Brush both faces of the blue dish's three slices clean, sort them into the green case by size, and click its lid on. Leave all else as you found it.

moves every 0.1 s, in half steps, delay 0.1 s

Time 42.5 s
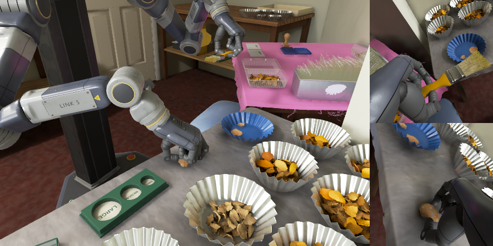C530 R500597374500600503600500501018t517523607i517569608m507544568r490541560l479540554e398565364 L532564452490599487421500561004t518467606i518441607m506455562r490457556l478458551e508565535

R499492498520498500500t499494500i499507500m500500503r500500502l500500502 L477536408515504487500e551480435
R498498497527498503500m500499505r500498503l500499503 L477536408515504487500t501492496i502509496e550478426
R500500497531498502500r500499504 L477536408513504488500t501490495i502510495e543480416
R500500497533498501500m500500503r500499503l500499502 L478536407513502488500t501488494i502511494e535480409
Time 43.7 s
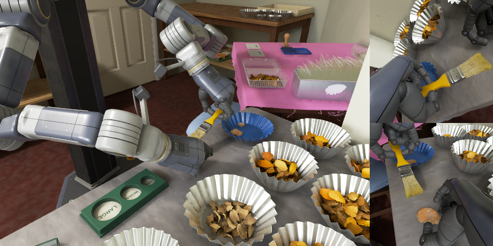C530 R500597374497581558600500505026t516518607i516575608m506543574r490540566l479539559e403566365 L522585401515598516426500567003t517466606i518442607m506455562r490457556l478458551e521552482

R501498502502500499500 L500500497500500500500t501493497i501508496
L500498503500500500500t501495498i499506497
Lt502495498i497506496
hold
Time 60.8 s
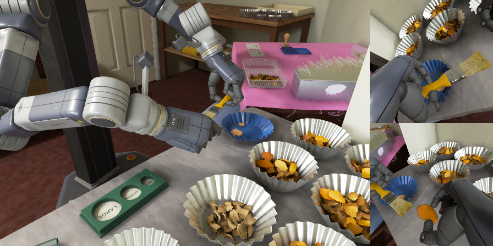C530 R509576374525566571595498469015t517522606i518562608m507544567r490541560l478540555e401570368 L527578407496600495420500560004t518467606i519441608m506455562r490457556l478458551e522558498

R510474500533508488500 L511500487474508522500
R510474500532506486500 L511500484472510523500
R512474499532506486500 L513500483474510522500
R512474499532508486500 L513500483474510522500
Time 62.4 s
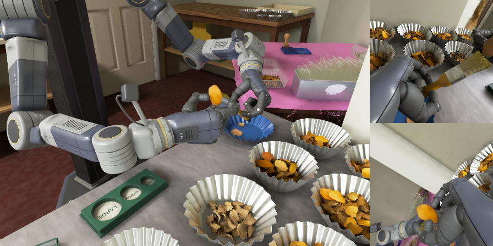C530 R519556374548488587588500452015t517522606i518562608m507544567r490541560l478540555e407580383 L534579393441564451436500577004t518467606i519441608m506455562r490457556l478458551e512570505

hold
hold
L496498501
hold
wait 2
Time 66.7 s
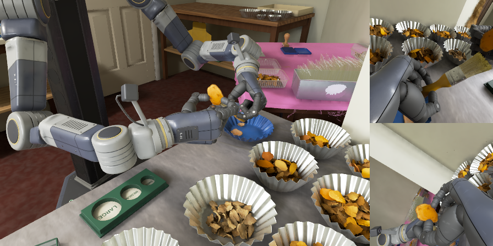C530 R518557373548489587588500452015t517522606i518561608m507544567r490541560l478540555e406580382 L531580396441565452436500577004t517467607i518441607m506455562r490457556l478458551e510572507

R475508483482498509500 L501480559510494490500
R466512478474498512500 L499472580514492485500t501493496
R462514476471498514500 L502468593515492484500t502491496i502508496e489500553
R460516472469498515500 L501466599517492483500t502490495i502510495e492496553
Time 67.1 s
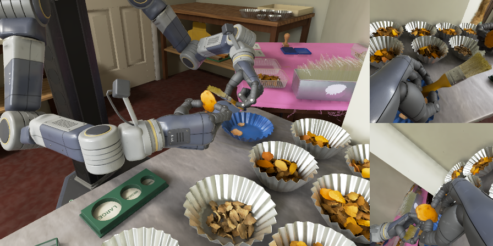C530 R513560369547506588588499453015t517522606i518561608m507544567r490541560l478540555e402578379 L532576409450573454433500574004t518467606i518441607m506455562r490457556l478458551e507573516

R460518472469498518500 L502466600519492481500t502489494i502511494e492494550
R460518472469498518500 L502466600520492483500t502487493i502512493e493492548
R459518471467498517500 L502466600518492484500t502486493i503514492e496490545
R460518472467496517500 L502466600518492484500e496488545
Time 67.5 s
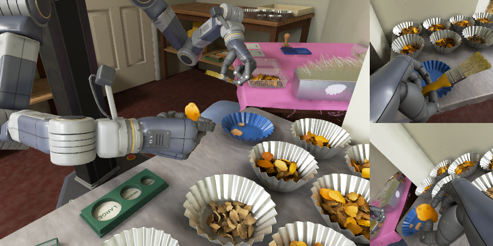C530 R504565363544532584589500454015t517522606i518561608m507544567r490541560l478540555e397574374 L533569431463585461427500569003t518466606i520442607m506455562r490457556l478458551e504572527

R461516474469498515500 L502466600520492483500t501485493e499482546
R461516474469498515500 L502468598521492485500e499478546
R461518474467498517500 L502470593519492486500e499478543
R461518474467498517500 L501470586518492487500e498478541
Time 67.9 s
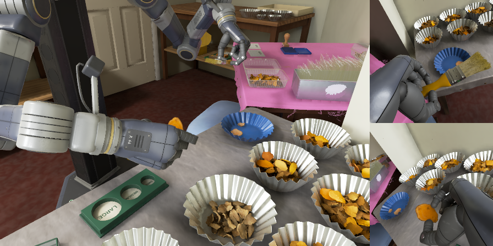C530 R495570356537556574590500455015t517522606i518561608m507544567r490541560l478540555e392570370 L534562453477593472423500563003t518466606i518442607m506455562r490457556l478458551e503568537

R461518474469496515500 L500476567513494491500e499482533
R461518474468496514500 L500484544510496493500
R461520474466498515500 L501492522t502487494i503513493
R461518474467498517500 L500498507t502492497i502509496
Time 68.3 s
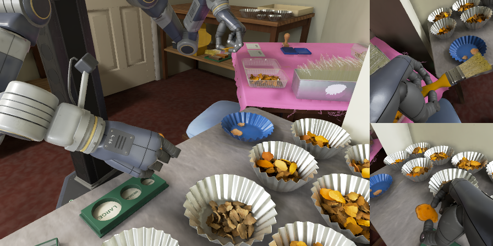C530 R485576349527579556590499457015t517522606i518561608m507544567r490541560l478540555e387568369 L535558466485597479420500560003t518466606i518442607m506455562r490457556l478458551e503566542

R462520476469498515500e475486496 Lt501494498i501507497
R461520477468498514500e474490499
R461520477466498515500e477494502 Lt501493497
R462520476466498515500e478496504
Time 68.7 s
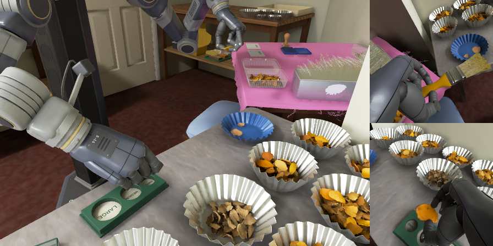C530 R477581343518591538591499459015t517522606i518561608m507544567r490541560l478540555e382566369 L535558466484597479420500560004t518467607i518442608m506455562r490457556l478458551e502566542

R462520476468498514500
R462520476469498515500
R463520477471498514500
R466518481472498513500
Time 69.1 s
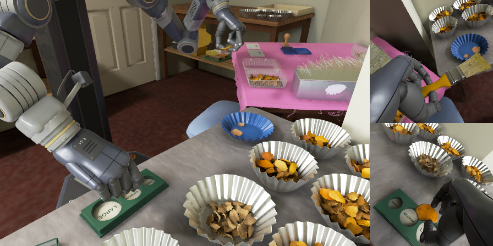C530 R468586336505599512592500460015t517522606i518561608m507544567r490541560l478540555e377566371 L535558466484597479420500560004t518467607i518442608m506455562r490457556l478458551e503566542

R475514486477498509500
R483510490485500506500
hold
R497500500498500501500
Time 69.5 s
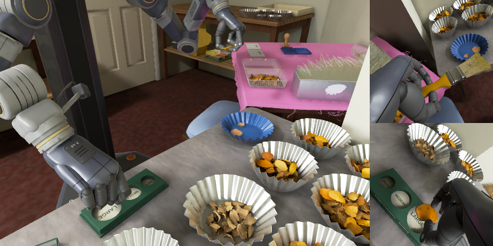C530 R464589333500600500592500461015t517522606i518561608m507544567r490541560l478540555e375567373 L535558466484597479420500560004t518467607i518442608m506455562r490457556l478458551e503566542

hold
hold
R500508500
R500516500
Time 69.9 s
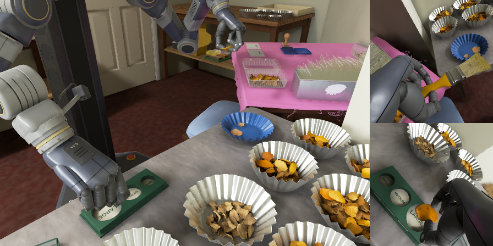C530 R464590333500600500592500461015t517522606i518561608m507544567r490541560l478540555e375567373 L535558466484597479420500560004t518467607i518442608m506455562r490457556l478458551e503566542

R500524500
R500530500e498508511
R498526501
R498516501t500501500r500500501
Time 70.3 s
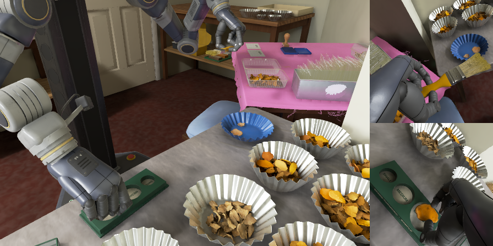C530 R464595332500600500592500461015t517522606i518561608m507544567r490541560l478540555e375569376 L535558466484597479420500560004t518467607i518442608m506455562r490457556l478458551e502566542

Rt500501500i500499499r500500501
Rt500499500i500501500r500500499
Rt500497500i500502500r500500499
Rt499496500i499504500
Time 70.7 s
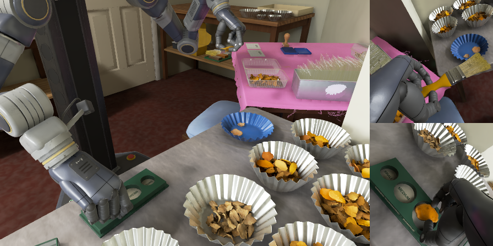C530 R464596332500600500592500461017t517521606i518562608m507544567r490541560l478540555e375569376 L535558466484597479420500560004t518467607i518442608m506455562r490457556l478458551e502566542

Rt499495500i499505500
Rt498493504i498514499m500500503r500500502l500500502
Rt500496502m500500505r500498503
Rt500500499m500500505r500498503l500500503
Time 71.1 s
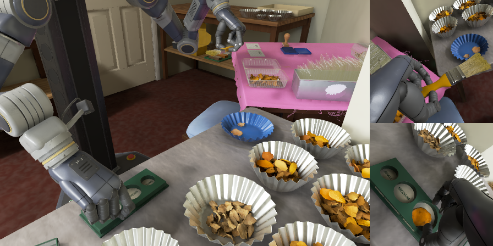C530 R464596332500600500592500461030t515514609i516575608m507543570r490540561l478540556e375569376 L535558466484597479420500560004t518467607i518442608m506455562r490457556l478458551e502566542

Ri500502500r500499503
R498496501m500500502
R498484501l501500501
R502468503t499496504i499504505r500501501
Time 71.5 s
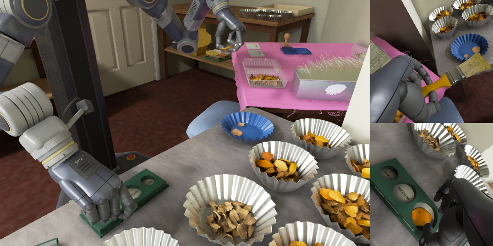C530 R464595332500600500592500461029t516516607i516577608m507543574r490539564l478540558e375569376 L535558466484597479420500560004t518467607i518442608m506455562r490457556l478458551e502566542

R515458517500504500500t500492511i499512516r500501501
R532456533500508500500t499487516i499510516r500501501l500499501
R552460551500510500500t499491512r500500501
R567468565500514500500t501496506i500503503e549490466
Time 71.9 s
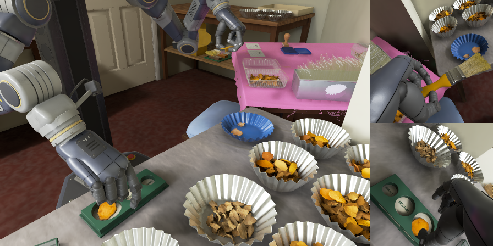C530 R471586339500600500590500456047t515504622i515589624m507543574r490540565l479539559e380567371 L535558466484597479420500560004t518467607i518442608m506455562r490457556l478458551e502566542

R574474570500516500500t502498502i500502501e562490467
R575478571500516500500e575492470
R576482573500518500500e583492474
R576488573499518498500t498499500e589490479
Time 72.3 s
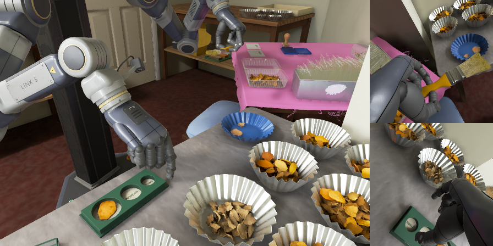C530 R490581357499600500583500444050t517502624i515591625m507543574r490540566l478539560e396564364 L535558466484597479420500560004t518467607i518442608m506455562r490457556l478458551e502566542

R576492573500516497500t498500500e595488487
R576494573502516499500e602486494
R576494573500518500500e607482503
R575494574500518500500e607480513
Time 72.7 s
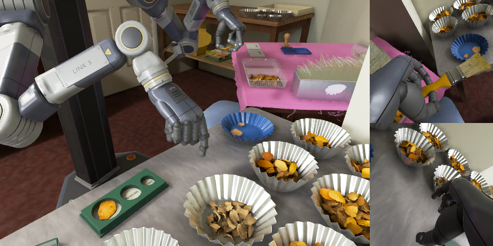C530 R505580370500600500576500435050t515502624i515591625m507543574r490540566l478539560e418561362 L535558466484597479420500560004t518467607i518442608m506455562r490457556l478458551e502566542

R575496574500516500500e605478522
R576498573499516498500e603476531
R576502573500516497500e598476542
R575506574502516499500e592476551
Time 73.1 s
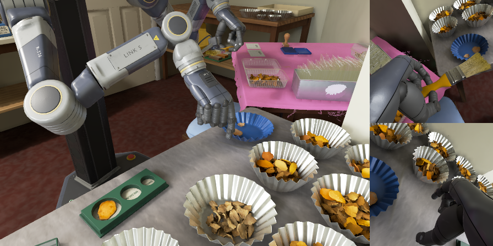C530 R522580387500600500567500426050t515502624i515591625m507543574r490540566l478539560e440556369 L535558466484597479420500560004t518467607i518442608m506455562r490457556l478458551e502566542

R572508571500516500500e586474556
R566510563499514498500
R548508549499510498500 Lt500493496
R531504532502506499500
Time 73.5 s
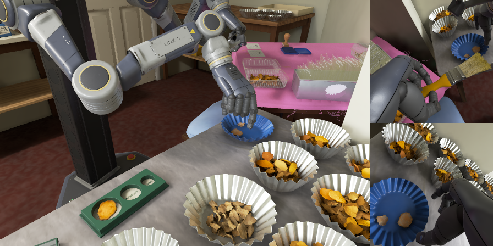C530 R537582401499600500558500419050t515502624i515591625m507543574r490540566l478539560e456551381 L535558466484597479420500560004t518467606i518442608m506455562r490457556l478458551e502566542

R513502515500504497500
hold
hold
R497498500 L497498500
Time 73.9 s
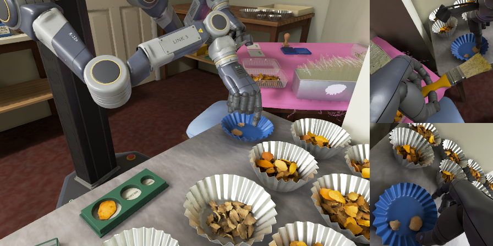C530 R538583402500600500557500418050t515502624i515591625m507543574r490540566l478539560e458551383 L535558466484597479420500560004t518467606i518442608m506455562r490457556l478458551e502566542

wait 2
R496498498
hold
R498498497
hold
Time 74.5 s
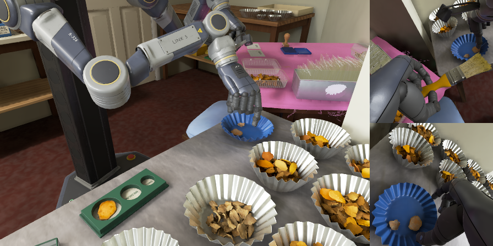C530 R538582402500600500557500418050t515502624i515591625m507543574r490540566l478539560e458551383 L535558466484597479420500560004t518467606i518442608m506455562r490457556l478458551e502566542

hold
hold
R498498504497502500500 L507498512503496498500
R500498507492506496500 L517498530506492495500
R501500512485510493500 L530498550510484493500
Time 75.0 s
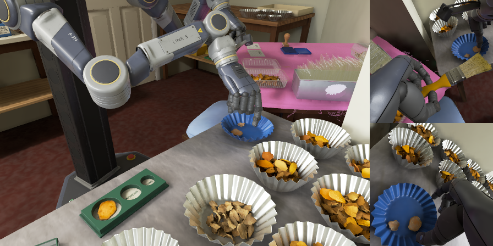C530 R538582402501600498556498417050t515502624i515591625m507543574r490540566l478539560e459550384 L537558468486597480419500558004t518467606i518442608m506455562r490457556l478458551e502565543

R502500513481516491500 L541498566512478493500
R505500516477518489500 L551498576516474491500e493482530
R505500516476518488500 L554498580518474491500e492478533
R505500516476520488500 L550498578517476493500e495480526
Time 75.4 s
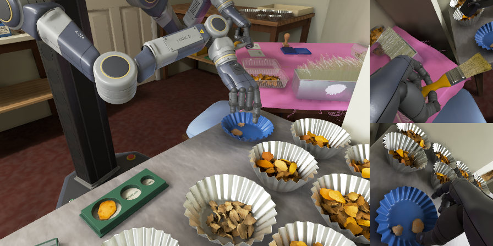C530 R540583405507598483545482413050t515502624i515591625m507543574r490540566l478539560e463550391 L547558483494599489410500544004t518467606i518442608m506455562r490457556l478458551e500562549

R506500518474520489500 L545498571517478493500e495484521
R506502518476520491500 L535498554512482493500t500493497e498488514
R505502516477518489500 L523496535509488496500
R503506510483514490500 L510498517
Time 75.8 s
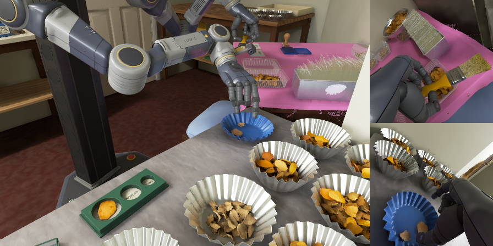C530 R542583408510593464530462412050t515502624i515591625m507543574r490540566l478539560e468548402 L557558498499600499404500530004t517467606i518441608m506455562r490457556l478458551e499559553

R500512507488508494500 L501498504502498499500
R500518503495504496500
R497522500
R498518494500500500500
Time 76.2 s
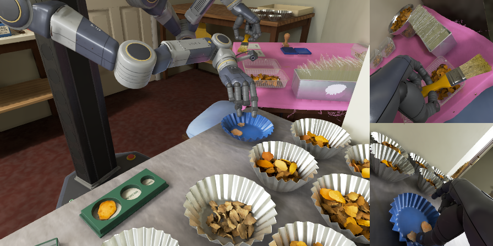C530 R543586409512589456523454414050t515502624i515591625m507543574r490540566l478539560e468549407 L558558499500600500404500528004t517467606i518441608m506455562r490457556l478458551e499559553

R500514490
R502510486
R502508486
R503504483
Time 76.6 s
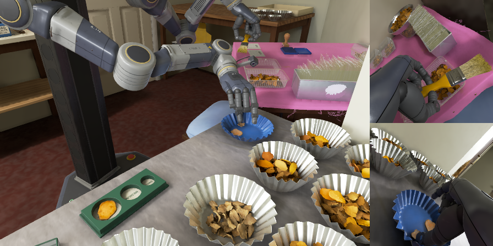C530 R543589407512589456523454414050t515502624i515591625m507543574r490540566l478539560e468550406 L558558499500600500404500528004t517467606i518441608m506455562r490457556l478458551e499559553

R502502479
R502500476
R503500478
R503500478e503492490
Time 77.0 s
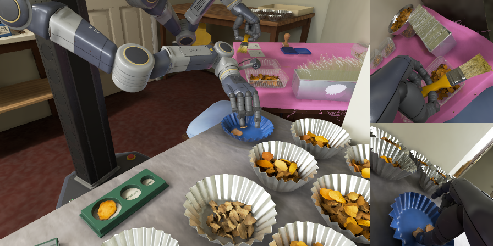C530 R544590403512589456523455414050t515502624i515591625m507543574r490540566l478539560e467550404 L557558499500600500404500528004t517467606i518441608m506455562r490457556l478458551e499559553

R503498480
R500486490
R497474502500498500500t500501499i500497497
R494472505504490502500t501506494i501489484
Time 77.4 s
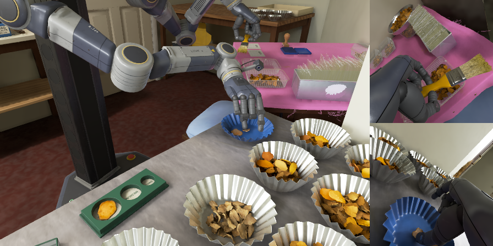C530 R545587400512589456524455414049t515503624i515590625m507543574r490540566l478539560e468548401 L558558499500600500404500528004t517467606i518441608m506455562r490457556l478458551e499559553

R491480502509482506500t501511486i501488482
R490490497513476511500t501511484i501491487
R493494498514472512500t501510488i501490496
R493496498516472511500t501511494i501493499
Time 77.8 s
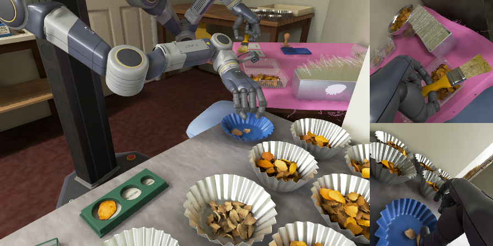C530 R544585400512593465538463416030t516515610i516576608m507543574r490540566l478539560e464549392 L557558499500600500404500528004t517467606i518441608m506455562r490457556l478458551e499559553

R492496496514472509500t501510498i501495500
R492498496514472509500t500503499i500497500
R493498498516470511500e477500462
R493496498514470512500t500499500i500498500
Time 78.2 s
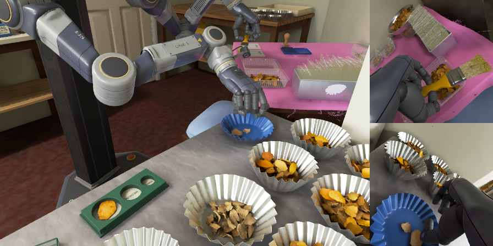C530 R543584400511597478559476423017t517524606i517569608m507543574r490540566l478539560e458550383 L558558499500600500404500528004t517467606i518441608m506455562r490457556l478458551e499559553

R492494496513472511500t500501500i500499500
R492496496514472509500i500497499m500500499r500500499l501500499
R492496496516472511500t500502500i500499500m499500500r500501500l501500500
R493496498514474509500i500498500
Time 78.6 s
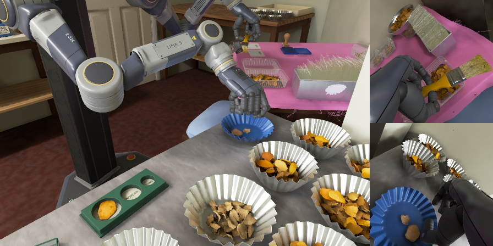C530 R541584400506599490576489436015t517525606i517567607m507543574r490540565l479539559e453551377 L558558499500600500404500528004t517467606i518441608m506455562r490457556l478458551e499559553

R495496496513476508500i500501500m500500501r500500501
R496498498510482507500
R496498498506488505500
hold
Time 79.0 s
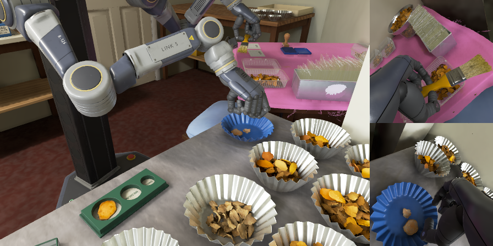C530 R540584400500600499586500449014t517526606i517567607m506543574r490540566l479539560e451551374 L558558499500600500404500528004t517467606i518441608m506455562r490457556l478458551e499559553

hold
hold
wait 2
L498498497
hold
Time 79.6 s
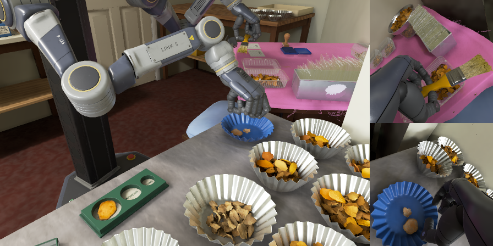C530 R540584400500600500586500450014t517526606i517567607m506543574r490540566l479539560e451551374 L558558499500600500404500528004t517467606i518441608m506455562r490457556l478458551e499559553

hold
hold
R498502501500504500500e504494499 L497496500
R500504503500510500500
R501508504500520500500
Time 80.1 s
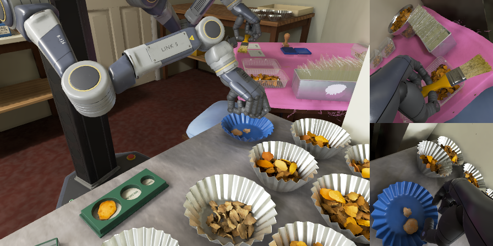C530 R540584400500600500585500448014t517526606i517567607m506543574r490540566l479539560e452550374 L557558499500600500404500528004t517467606i518441608m506455562r490457556l478458551e499559553

R499512506502528499500
R500514507500532500500
R502514506500534500500
R502514506499534498500
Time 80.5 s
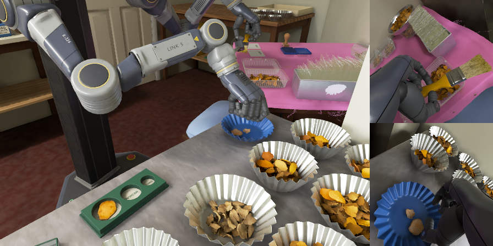C530 R541587402500600500570500428014t517526606i517567607m506543574r490540566l479539560e456551380 L558558499500600500404500528004t517467606i518441608m506455562r490457556l478458551e499559553

R502516506499534498500
R502514506500536500500
R500514507500536500500 Lt502493498
R502514509500534500500e525488534
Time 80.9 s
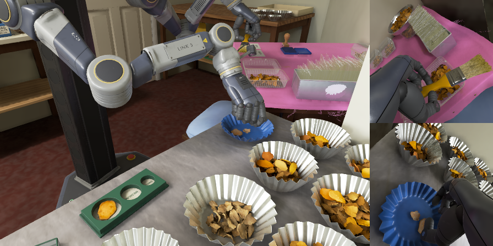C530 R542590403500600500551500414014t517526606i517567607m506543574r490540566l479539560e461551388 L558558499500600500404500528004t517467606i518441608m506455562r490457556l478458551e499559553

R503516508500534500500
R502514506500534500500
R500514507500534500500
R502516506500530500500
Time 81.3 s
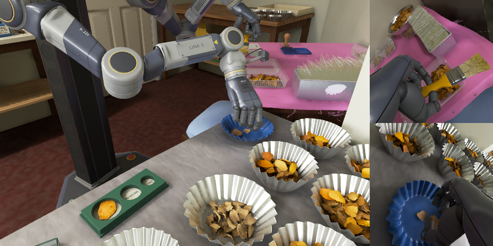C530 R543595405500600500524500403014t517526606i517567607m506543574r490540566l479539560e466548396 L558558499500600500404500528004t518467607i518442608m506455562r490457556l478458551e499559553

R501518504500524500500
R498520501499514498500
R497520500
R497514500500500500500
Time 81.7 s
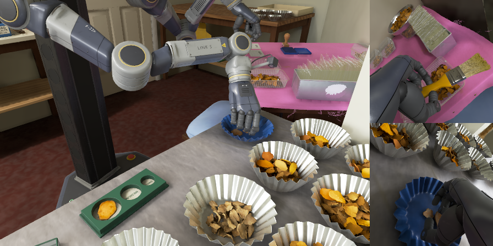C530 R543599405500600500512500401014t517526606i517567607m506543574r490540566l479539560e467548401 L558558499500600500404500528004t518467607i518442608m506455562r490457556l478458551e499559553

hold
Ri500501501
Rt501504500i500497501
Rt501505500i500496501
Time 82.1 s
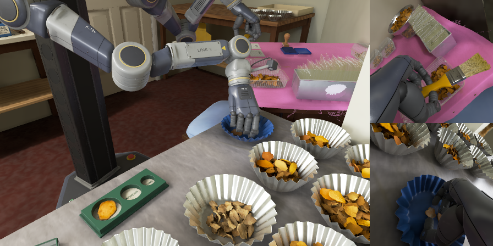C530 R543600405500600500512500401012t517528606i517566607m506543574r490540566l479539560e468548401 L557558499500600500404500528004t518467607i518442608m506455562r490457556l478458551e499559553

Ri500496501
Ri500496500
Rt500502500i501496500
Ri501496500
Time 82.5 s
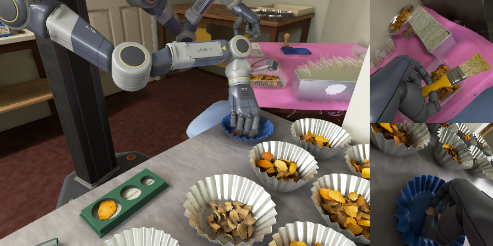C530 R543600405500600499512499401007t518531606i518562607m506543574r490540566l479539560e468548401 L558558499500600500404500528004t518467607i518442608m506455562r490457556l478458551e499559553

Rt500498500i500500501
Rt500501499i500498499m500500498r500500498l500501499 Lt500493496
Rt500502499i500498499m500500497r500500497l500500497
Rt500504499i500496499m500500497
